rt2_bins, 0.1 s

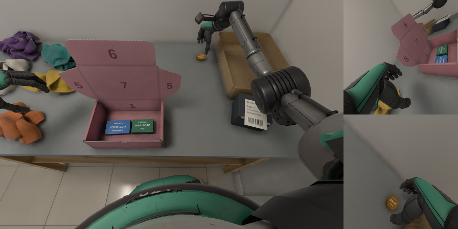R 715 -306 863, 0 1 -100, 100 3 0, 75, tips 15 1 124, 21 92 125, 4 91 126, -13 93 121, -27 93 108. L 452 333 934, 19 -27 -94, -55 77 -33, 67, tips 15 -6 124, 21 -88 125, 4 -88 125, -12 -88 122, -27 -90 109. Base. Camera 122 -15 1284, 49 -12 -86, -20 -98 2

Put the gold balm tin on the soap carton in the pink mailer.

0 129 127 124 127 129 114 56 128 128 128 128 128 128 128 128 128 128 128 128 128 128 128 128 128 128 128 128 128 77 128 128 128 128 128 128 128 128 128 128 128 128 128 128 128 128 128 128
